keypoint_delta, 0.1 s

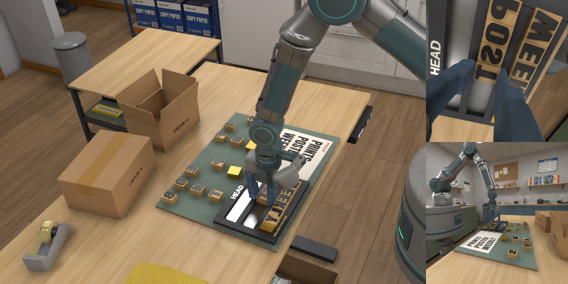R 60 943 921, 0 100 0, 87 0 -50, 35. Base. Camera 982, -6 62 78, 99 10 0

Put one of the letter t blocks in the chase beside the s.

R500500500488500508513500493 B500500500
